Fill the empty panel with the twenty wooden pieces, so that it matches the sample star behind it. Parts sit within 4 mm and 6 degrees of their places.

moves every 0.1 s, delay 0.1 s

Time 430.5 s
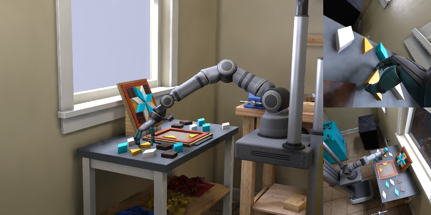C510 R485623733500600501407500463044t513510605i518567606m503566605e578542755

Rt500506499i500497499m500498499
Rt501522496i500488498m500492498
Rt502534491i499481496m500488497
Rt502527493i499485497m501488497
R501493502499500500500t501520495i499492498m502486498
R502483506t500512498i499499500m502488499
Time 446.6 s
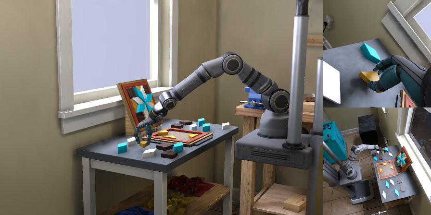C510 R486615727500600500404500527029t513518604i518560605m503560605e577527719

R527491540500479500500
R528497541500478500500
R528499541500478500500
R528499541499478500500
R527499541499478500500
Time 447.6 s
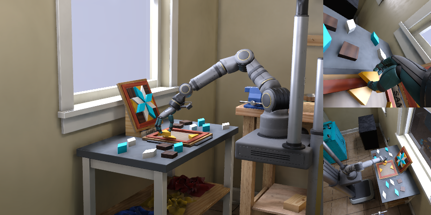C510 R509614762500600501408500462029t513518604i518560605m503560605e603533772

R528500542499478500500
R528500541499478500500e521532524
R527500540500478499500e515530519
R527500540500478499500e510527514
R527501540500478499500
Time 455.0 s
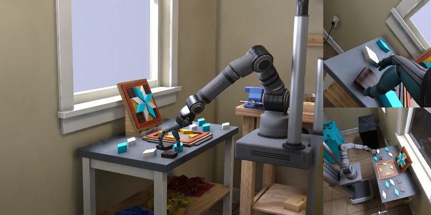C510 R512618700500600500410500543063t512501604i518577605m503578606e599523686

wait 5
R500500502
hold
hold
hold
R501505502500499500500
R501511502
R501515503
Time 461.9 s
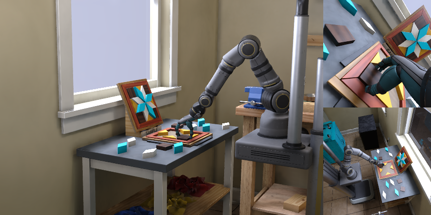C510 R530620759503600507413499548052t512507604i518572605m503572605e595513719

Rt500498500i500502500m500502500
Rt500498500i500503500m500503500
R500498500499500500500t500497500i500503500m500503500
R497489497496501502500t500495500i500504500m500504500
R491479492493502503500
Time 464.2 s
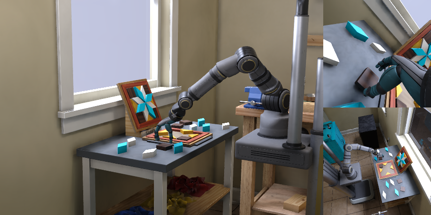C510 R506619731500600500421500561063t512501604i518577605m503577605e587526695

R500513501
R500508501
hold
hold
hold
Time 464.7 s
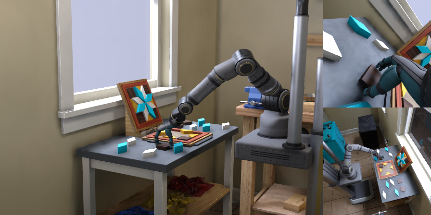C510 R506623731500600500421500561063t512501604i518577605m503577605e586527695

Rt500505500i500495500m501495500
hold
Rt500505500m500495500
Rt500505500i500495500m500495500
Rt500505500i500495500m500495500
Rt500499500m500499500
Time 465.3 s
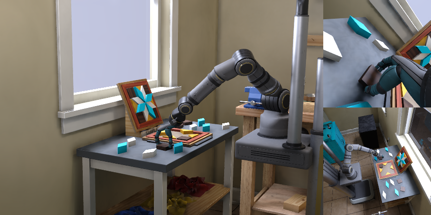C510 R506623731500600500421500561051t513506604i518570605m504570605e586527695

Rt500504500i500499500
Rt500505500
R500495504501500500500t500506500i500499500m500499500
R499486509m500498500
R498480520500498500500i500497500
R496480535500497500500
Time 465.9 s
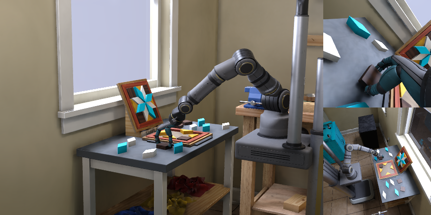C510 R505619734500600501420499560051t512507604i518571605m504571605e586525697

R495486548500495500500
R494492554500495500500
R494496556500495500500
R494497557500495500500
R495499554500495500500
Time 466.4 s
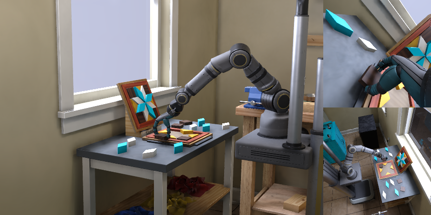C510 R503616754500600501416500555051t512507604i518571605m504571605e583522718

R495499549500496501500
R496499539500496501500
R497499530
R499499519499498500500
R500500510
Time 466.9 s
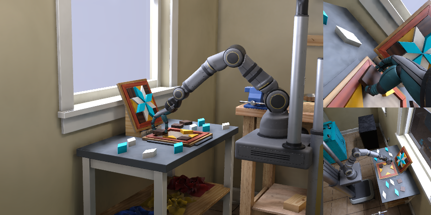C510 R501615773500600501413499549051t512507604i518571605m504571605e582524734

hold
hold
R500499500
hold
hold
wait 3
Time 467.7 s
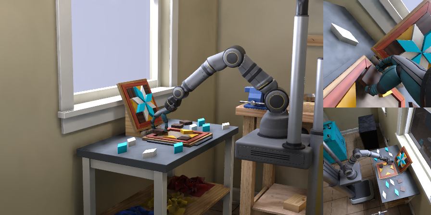C510 R500615775500600500413500549051t512507604i518571605m504571605e582524735

hold
R500501500501500500500
R500503499502500499500
R500507499
R501509500
R501510501
R500509501
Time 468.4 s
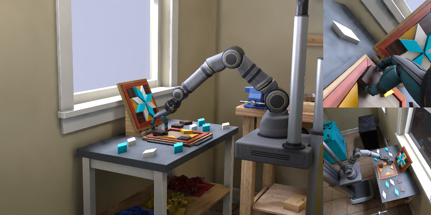C510 R500618774501600502413500549051t512507604i518571605m504571605e580525734

R498507500
R497503500
R497500500
hold
hold
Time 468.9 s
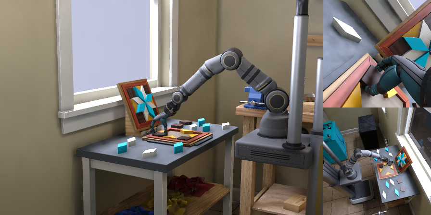C510 R500620774501600502413500549051t512507604i518570605m504571605e579526734

hold
R500500500t501502500i500499500m500499500
Rt500501500i500501500m500501500
R500501501t500499500
Rt500498500i500502500m500502500
R500500501t500498500i500503500m500503500
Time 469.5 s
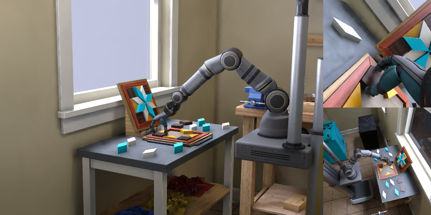C510 R500621774501600502413500549053t512505604i518571605m503571605e579527734

R501498501t500497500i500503500m500504500
R503488505499500500500t500496500i500505500m500507500
R508479512498499501500t501497500m500505500
R516479527498497501500m500502500
R525487542499495500500
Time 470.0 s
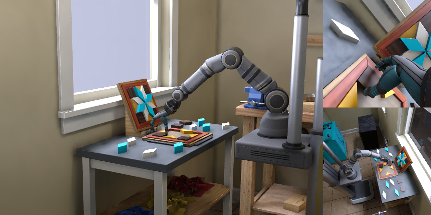C510 R502615778500600501412500548064t513501604i518577606m503578605e583523738

R527495553500495500500
R526498557500495500500
R523500558500496500500
R521499559500497500500
R520500559500497500500
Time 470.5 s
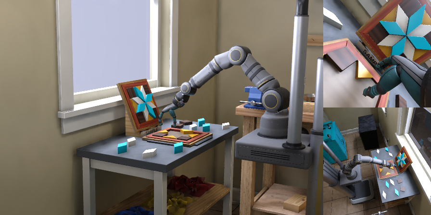C510 R512614801500600501409500542064t513501604i518577606m503578605e593526758

R519500560
R519500560500498501500
R518500559500498501500
R517502555500498500500
R514504548500498500500
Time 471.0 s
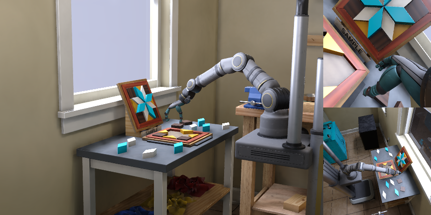C510 R520614828500600500408500538064t513501604i518577606m503578605e599538773

R511509535
R507512522
R503509511
hold
R500500501
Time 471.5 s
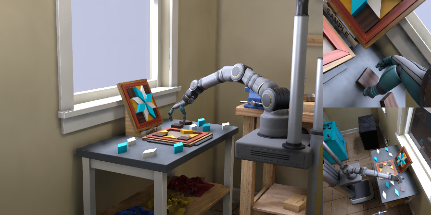C510 R524618841500600500407500537064t513501604i518577606m503578605e598548777

hold
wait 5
R500500499
hold
hold
R499499500
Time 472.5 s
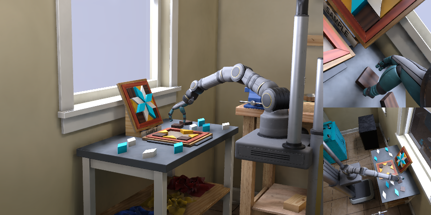C510 R524618841500600501407500537064t513501604i518577606m503578605e599547777

hold
hold
R500505500500499500500
R499511501
R499515501499499500500
R499513500
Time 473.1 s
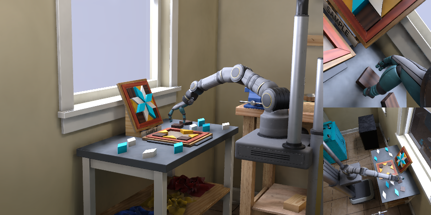C510 R524621841500600500407500536064t513501604i518577606m503578605e598550778

R500508500
R500503500
hold
hold
Rt500505500i500496500m500495500
hold
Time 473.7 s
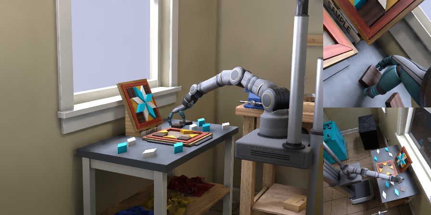C510 R524623841500600500407500536064t513501604i518577606m503578605e598551778

Rt500505500i500496500m500495500
Rt500505500i500496500m500495500
Rt500505500i500496500m500495500
Rt500501500i500496500m500498500
Rt500502500i500499500
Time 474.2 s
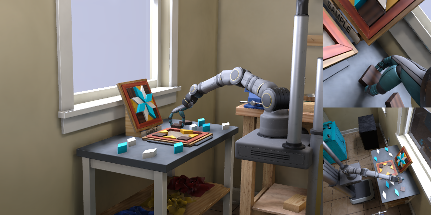C510 R524623841500600500407500536052t513506604i518571606m503571606e598551778

Rt500505500i500499500
R499494496
R498485490501501500500i500498500m500498500
R495479476501503500500
R493480460500505500500
R490487447500506500500
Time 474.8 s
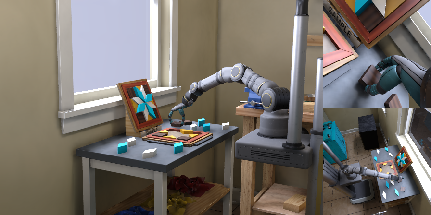C510 R522618836500600501407499538051t513507604i518571606m503571606e598541774

R489493441500506500500
R489497443500506499500
R491499448499505499500
R492499457499505500500
R494499466
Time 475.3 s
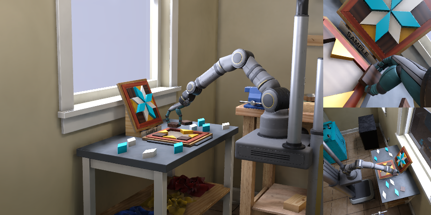C510 R518616809500600501412499547051t513507604i518571606m503571606e595526760

R496499478500502500500
R498500490500501499500
hold
hold
hold
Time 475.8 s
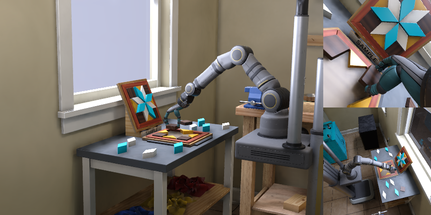C510 R517615803500600501413500549051t513507604i518571606m503571606e593524755

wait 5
R500501500501500500500
R499503499502499499500
R499506499
R500508500501500499500
R501510501
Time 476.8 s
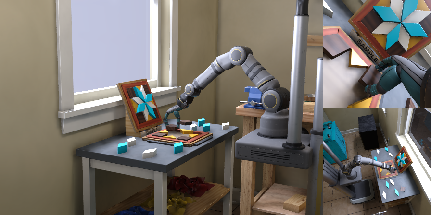C510 R516617803501600502412500548051t513507604i518571606m503571606e592525755

R500509501
R500506502
R499503503
hold
hold
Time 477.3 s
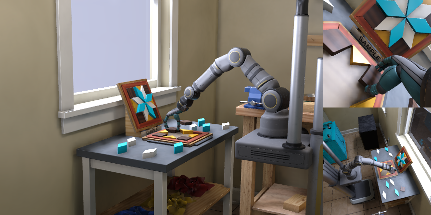C510 R516620804502600502413500549051t513507604i518571606m503571606e591526756

R500499501
hold
hold
hold
R500500501t500504500i500499500
R500501501t500501500m500499500
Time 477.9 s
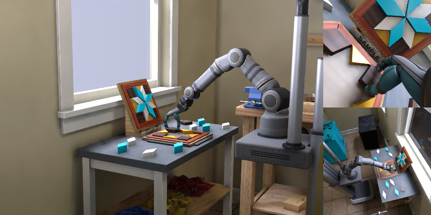C510 R516620804501600502413500549051t513507604i518571606m503571606e591526756

Rt500499500i500501500m500501500
Rt500499500i500502500m500502500
R500500500t500498500i500503500m500503500
R500498501t500498500i500503500m500503500
R503491507499501501500t500496500i500505500m500507500
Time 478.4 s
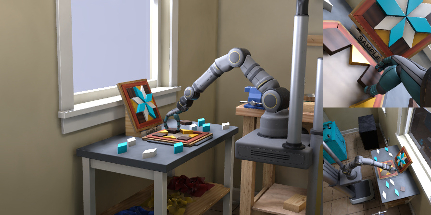C510 R516620804501600502413500549056t513504604i518574606m503573606e591526756

R506484516498503502500m500505500
R512485533498507502500
R516492547499510501500t499499500
R520499557500513500500
R520500560500514500500
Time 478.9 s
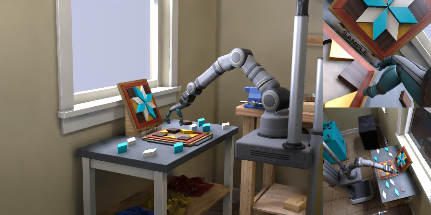C510 R521616820500600500419500558064t513501604i518577606m503578606e594528761

R520500560500514500500
R520499560500513500500
R521499559501513500500
R521500558501513500500
R519500555501513500500
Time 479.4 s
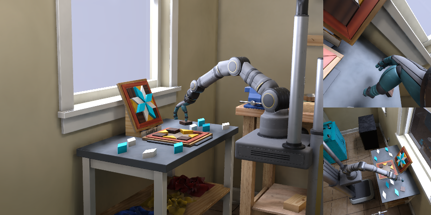C510 R531616847500600500433500574064t512501604i518577606m503578606e593540770

R516501549501512500500
R512503537501509500500
R508506525501506500500
R505505513
hold
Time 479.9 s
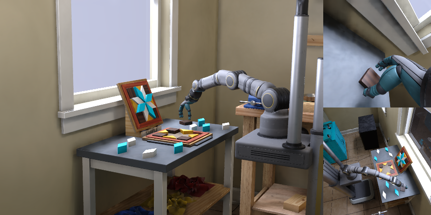C510 R536618863500600500444500583064t512501604i518577606m503578606e593556777

R500500501
hold
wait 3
R498505502499500501500
R497511503
R497515503
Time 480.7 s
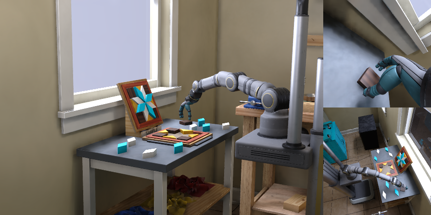C510 R536619864500600500444500583064t512501604i518577606m503578606e593560778

R499513502
R500508501
hold
hold
R500500500
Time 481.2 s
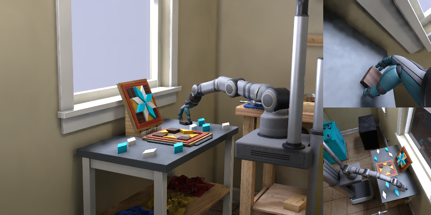C510 R535623864500600500444500583064t512501604i518577606m503578606e593564778

hold
Rt500503500i500498500m500498500
Rt500505500i500496500m500496500
Rt500505500m500496500
Rt500505500i500496500m500495500
Rt500505500i500496500m500495500
Rt500505500i500496500m500495500
Rt500499500i500501500m500500499
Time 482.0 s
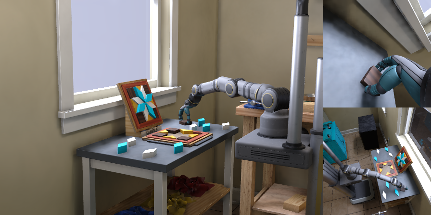C510 R535623864500600500444500583052t513507604i518572606m503571606e593564778

Rt500504500i500498500m500499499
R500497499
R500488497
R501477492500499500500m500498500
R502475479500496500500t500504500
R504478464500494500500
